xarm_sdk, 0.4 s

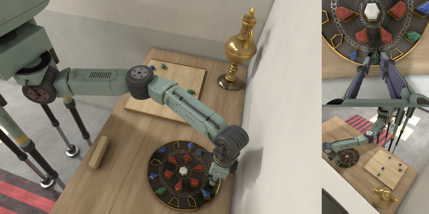R 901 27 38, 0 0 -100, -5 100 0, 25. Base. Camera 862 -341 794, -28 59 -76, 90 43 0
arm.set_servo_cartesian([901.2, 26.9, 38.2, 179.9, -0.1, -177.0])
arm.set_gripper_position(176)
base.move(0.0, 0.0, 0.0)

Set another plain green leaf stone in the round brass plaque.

arm.set_servo_cartesian([889.5, 46.9, 68.0, 179.9, 0.0, -177.8])
arm.set_gripper_position(209)
